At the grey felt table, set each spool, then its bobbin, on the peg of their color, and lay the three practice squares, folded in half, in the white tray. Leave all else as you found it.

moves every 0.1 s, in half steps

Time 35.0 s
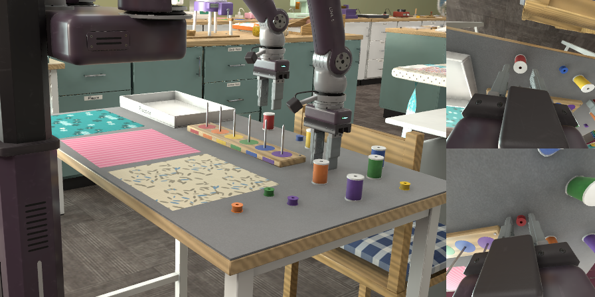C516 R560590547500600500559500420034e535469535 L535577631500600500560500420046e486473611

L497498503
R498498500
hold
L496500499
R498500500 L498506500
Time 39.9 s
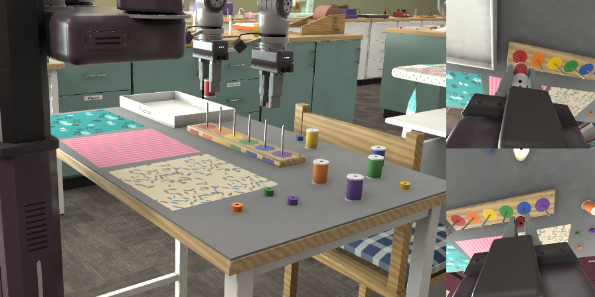C516 R531563575501600500559499420020e509444551 L494564619501600500560500420031e470441607

hold
hold
hold
hold
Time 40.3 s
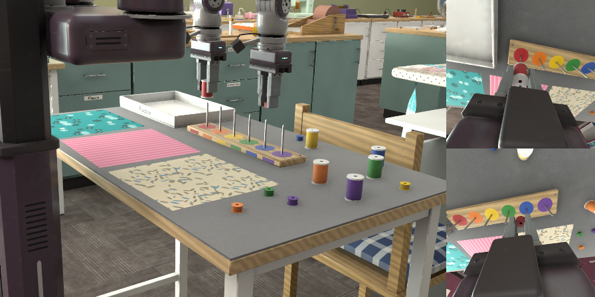C516 R530564577500600500559500420020e509445551 L492564618500600500560500420031e470441607

hold
L500500500
L500506500
L502508498
L500508498
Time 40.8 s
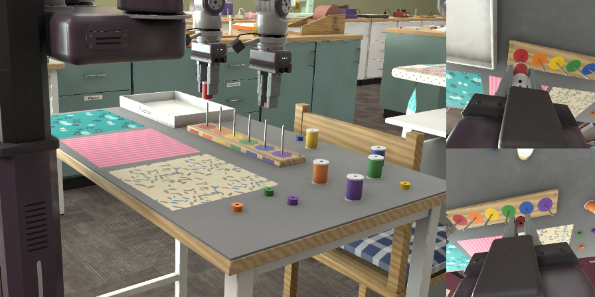C516 R530564577500600500559500420020e509445551 L492565618500600500560500420031e470442607

L498510500
L498510500
L498510498
L498510498
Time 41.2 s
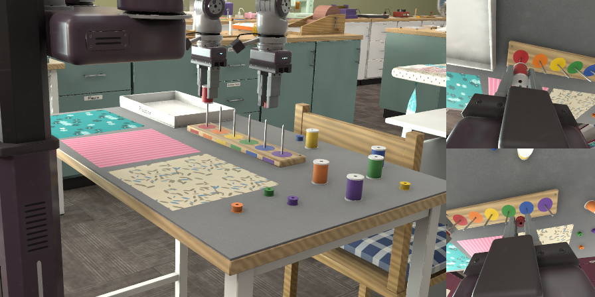C516 R530564577500600500559500420020e509445551 L492568618500600500560500420031e471444608

L498510500
L498510500
L500510500
L500508498
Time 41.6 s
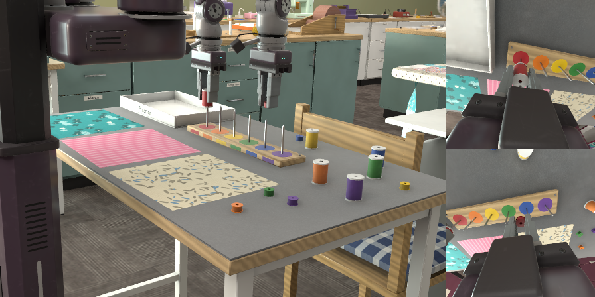C516 R530564577500600500559500420020e509445551 L492571618500600500560500420031e472447608

L498508498
L498510500
L498510500
L498510500
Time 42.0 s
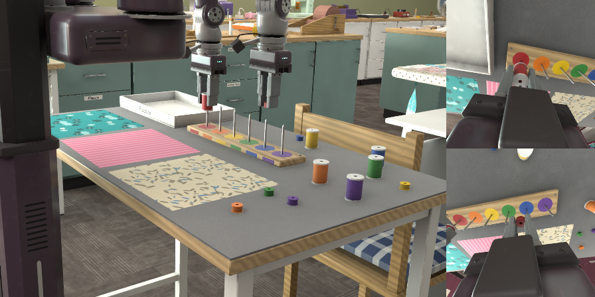C516 R530564577500600500559500420020e509445551 L492573618500600500560500420031e473449609

L500510498
L500510498
L498508500
L498508500
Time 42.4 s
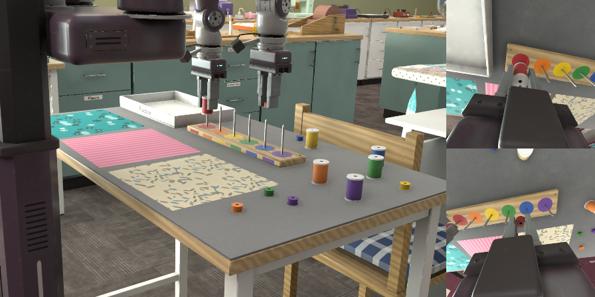C516 R530564577500600500559500420020e509445551 L493575618500600500560500420031e474451609

L498510500
L498510498
L498510498
L498510498
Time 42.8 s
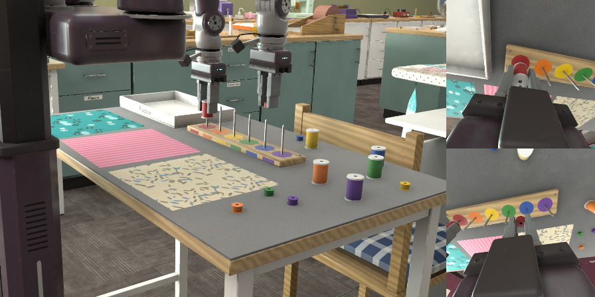C516 R530564577500600500559500420020e509445551 L493578618500600500560500420031e475453610

L498510500
L498510500
L498510500
L498508500
